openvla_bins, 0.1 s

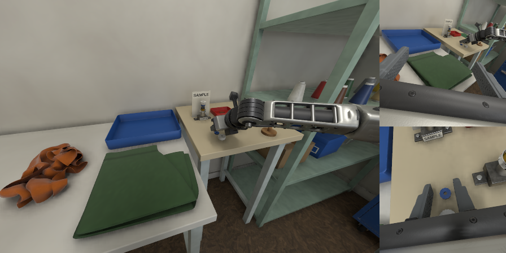R 119 4 539, -21 21 96, 96 -14 24, 36. L -330 77 100, 48 -37 80, 88 21 -43, 110. Base. Camera 299, 0 -87 -49

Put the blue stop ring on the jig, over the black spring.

128 132 130 128 128 128 82 128 128 128 128 128 128 255 128 128 128
